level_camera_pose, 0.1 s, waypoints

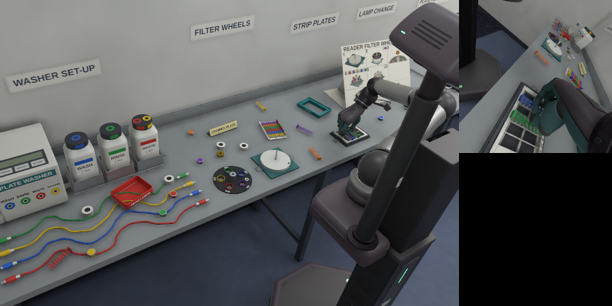R 576 991 1340, -2 100 -1, -85 -2 -52, 0, tips 17 40 105, 19 51 107, 6 44 69, -10 40 61, -21 40 55. Base. Camera 1007, 4 64 76, 100 -6 0
R644748585498600499415498448000t500500500i500500500m500500500r500500500l500500500 B500500500

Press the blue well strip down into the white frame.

R644751585499600498415498447001t501506498i501494498m500500501r500501498
